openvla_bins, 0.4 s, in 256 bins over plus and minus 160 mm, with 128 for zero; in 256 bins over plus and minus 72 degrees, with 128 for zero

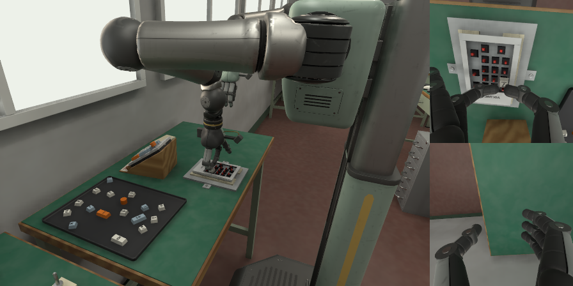R 67 -195 1174, -2 91 41, -38 38 -84, 72, tips 0 -45 145, 23 44 147, 0 44 147, -23 44 147. L -7 77 875, -1 89 46, -39 42 -82, 7, tips 0 13 129, 23 -101 130, 0 -11 131, -23 -101 130. Base. Camera 479, 3 -91 -41

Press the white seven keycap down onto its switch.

128 128 128 128 128 128 145 128 128 128 128 128 128 128 128 128 128 128 128 128 127 127 128 128 128 0 128 126 128 128 128 128 128 133 128 128 128 128 128 128 128
